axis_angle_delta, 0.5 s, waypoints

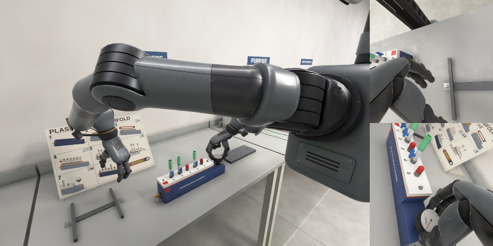R 478 46 87, 0 -2 -100, 58 81 -1, 38, tips 16 20 123, 26 75 124, 6 73 124, -14 42 56. L 527 515 134, 37 24 -90, 67 60 44, 72, tips 17 -2 124, 28 -91 125, 6 -91 125, -13 -41 67. Base. Camera -87 522 491, 84 -44 -30, -47 -88 -2

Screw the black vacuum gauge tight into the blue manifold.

right position: 0.0 0.3 0.0; rotation: 0.01 -0.01 -1.00 59.2; gripper: 2.3; thumb: 0.3 2.1 -0.5; index: -0.1 -1.0 -0.2; middle: 0.0 -1.0 -0.3; ring: 0.0 0.0 0.0
left position: 0.0 0.1 0.0; gripper: 7.2; thumb: 0.0 0.0 0.0; index: 0.0 0.0 0.0; middle: 0.0 0.0 0.0; ring: 0.0 0.0 0.0
base: 0.0 0.0 0.0
